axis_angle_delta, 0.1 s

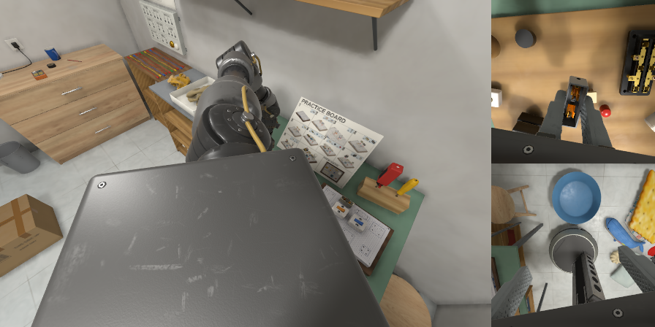R 309 -400 545, 0 0 -100, -64 -77 0, 110. L 263 693 89, 0 0 -100, 31 -95 -1, 20. Base. Head 80 52. Camera 62 73 821, 11 60 -79, 98 -17 0

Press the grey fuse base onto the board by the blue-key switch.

right position: 0.1 0.1 0.0
left position: 4.4 -4.7 0.4; rotation: 0.00 0.00 -1.00 9.5; gripper: 0.0
base: 0.0 0.0 0.0
